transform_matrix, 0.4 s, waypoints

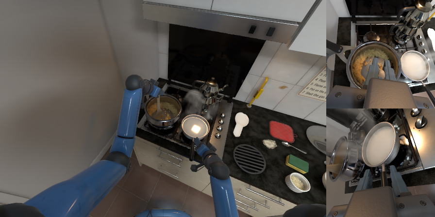R 463 -197 201, 82 8 -57, -32 -76 -56, 42. L 684 17 366, 54 -45 -71, -64 -77 0, 14. Base. Head 0 50. Camera 106 0 911, 64 0 -77, 0 -100 0
right matrix: 0.478 -0.323 0.817 0.463 -0.645 -0.760 0.077 -0.197 0.596 -0.563 -0.572 0.201; gripper: 0.042
left matrix: 0.544 -0.638 0.544 0.684 -0.454 -0.770 -0.449 0.017 0.705 -0.003 -0.709 0.366; gripper: 0.014
base: 0.000 0.000 0.000
head: 0.001 0.872

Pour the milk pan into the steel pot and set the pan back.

right matrix: 0.478 -0.323 0.817 0.463 -0.645 -0.760 0.077 -0.197 0.596 -0.564 -0.572 0.201
left matrix: 0.545 -0.640 0.542 0.674 -0.454 -0.769 -0.450 -0.047 0.705 -0.001 -0.710 0.366; gripper: 0.000
head: 0.004 0.871
